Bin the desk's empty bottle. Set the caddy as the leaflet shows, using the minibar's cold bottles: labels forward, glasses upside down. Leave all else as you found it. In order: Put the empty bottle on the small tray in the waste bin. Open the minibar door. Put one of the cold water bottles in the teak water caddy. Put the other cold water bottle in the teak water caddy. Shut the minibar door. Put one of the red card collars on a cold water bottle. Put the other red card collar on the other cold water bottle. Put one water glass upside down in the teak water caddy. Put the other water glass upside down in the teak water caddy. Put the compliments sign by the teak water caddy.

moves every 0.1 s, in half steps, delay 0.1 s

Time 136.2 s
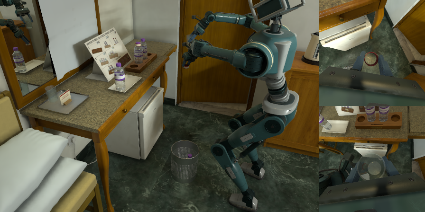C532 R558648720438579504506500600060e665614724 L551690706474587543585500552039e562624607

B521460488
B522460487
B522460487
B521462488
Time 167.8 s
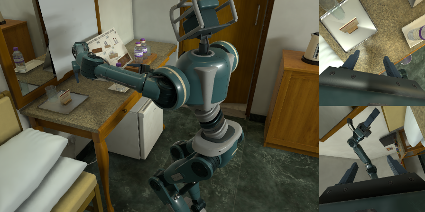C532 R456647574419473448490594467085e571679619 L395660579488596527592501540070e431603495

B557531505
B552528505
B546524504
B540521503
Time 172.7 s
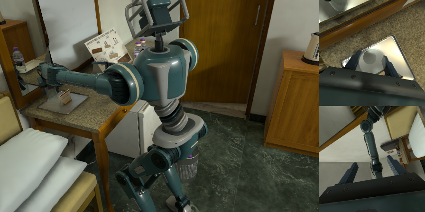C532 R411647582420473446491594467085e525678629 L338689596480591537587499548061e389622514

R538462537516500506500 L517428501506498494500
R546446553520498506500 L543418501517494479500
R544436564519496504500 L572418501530490462500e484470432
R526432574518496498500 L592416502538488452500
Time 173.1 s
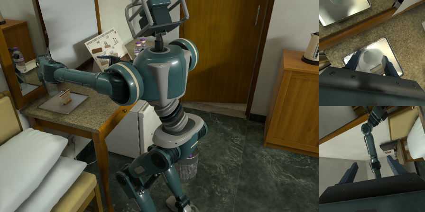C532 R418639589421476443487597478085e532672637 L342675597485589542586491550061e388616509

R502434577516494495500 L602412503543488448500
R481446570515494493500 L605410504545486445500
R468460554512494492500e462446527 L602410503545486445500
R471474536507496493500 L602408503543486446500
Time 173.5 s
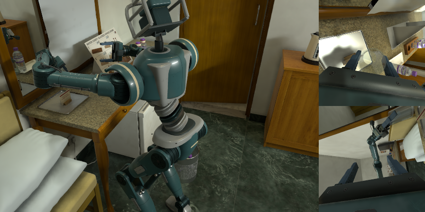C532 R420627604423486437491599489085e533658646 L362658597509574566570448549061e385614491

R480486520504498495500 L601408501543486446500e503518431
R489496509 L601406501545488445500e506516439
R497498502502500499500 L597408499545488445500e506522451
R500500500 L587416498540488451500
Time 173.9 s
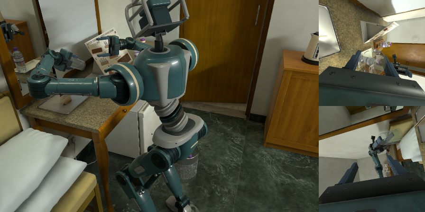C532 R415623609424491435494600493085e527652648 L383639598523543587539414532061e386617477

L573426498533488459500
L552446500525492469500
L532466498516496480500
L513486499508498490500
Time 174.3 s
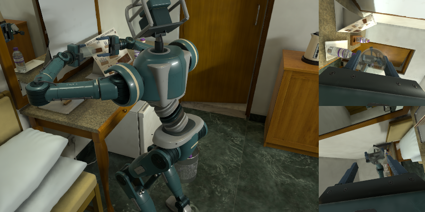C532 R415623609424492435495600493085e527652649 L399623598524513596510401511061e387620471

hold
hold
hold
R496502491498500501500
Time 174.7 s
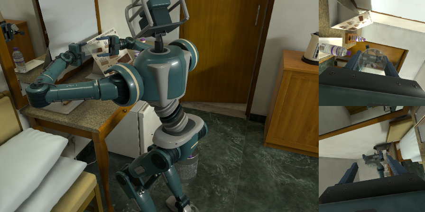C532 R415623609424492435495600493085e527652649 L400622598524508597506400507061e387621470

R490502478497500502500
R480502470497498502500
R474500467498500504500
R469496467
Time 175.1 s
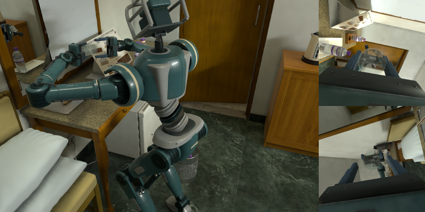C532 R412623605425489435493599491085e525653648 L400622598524509597506400507061e387621470

R469494470500500500500
R470494476
R476498482
R488498489
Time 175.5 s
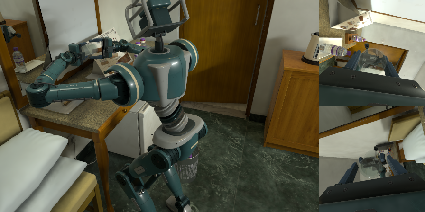C532 R406622599425489435493599491085e518653646 L400622598524509597506400507061e387621470

hold
hold
R501500502500500500461
hold
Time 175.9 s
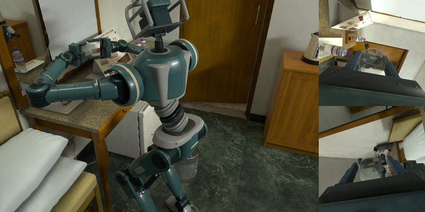C532 R405622598425489435493599491085e516653646 L400622598524509597506400507061e387621470

hold
hold
hold
hold
